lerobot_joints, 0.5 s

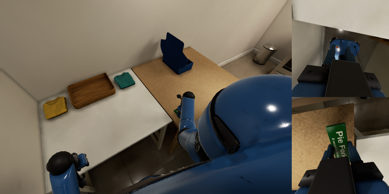R joints 47 18 66 0 -84 132, 396 -550 64, 0 0 -100, -2 100 0, 44. L joints -12 -11 131 -2 -111 11, 369 160 233, 16 0 -99, 0 -100 0, 31. Torso joints 826. Base. Head -31 52. Camera 95 -40 946, 53 -32 -78, -52 -85 0
{"right_j1.pos": 46.7, "right_j2.pos": 17.9, "right_j3.pos": 66.4, "right_j4.pos": 0.1, "right_j5.pos": -84.0, "right_j6.pos": 132.0, "right_grip.pos": 47, "left_j1.pos": -12.1, "left_j2.pos": -11.4, "left_j3.pos": 131.3, "left_j4.pos": -1.9, "left_j5.pos": -110.7, "left_j6.pos": 11.2, "left_grip.pos": 33, "t1.pos": 826.2, "forward.pos": 0.0, "left.pos": 0.0, "turn_left.pos": 0.0, "pan.pos": -31.4, "tilt.pos": 51.6}

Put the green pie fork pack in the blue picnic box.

{"right_j1.pos": 42.5, "right_j2.pos": 17.0, "right_j3.pos": 82.0, "right_j4.pos": 0.4, "right_j5.pos": -99.0, "right_j6.pos": 130.8, "right_grip.pos": 43, "left_j1.pos": -12.2, "left_j2.pos": -11.4, "left_j3.pos": 131.3, "left_j4.pos": -1.9, "left_j5.pos": -110.7, "left_j6.pos": 11.2, "left_grip.pos": 33, "t1.pos": 826.2, "forward.pos": 0.2, "left.pos": 0.1, "turn_left.pos": 0.0, "pan.pos": -31.4, "tilt.pos": 51.5}
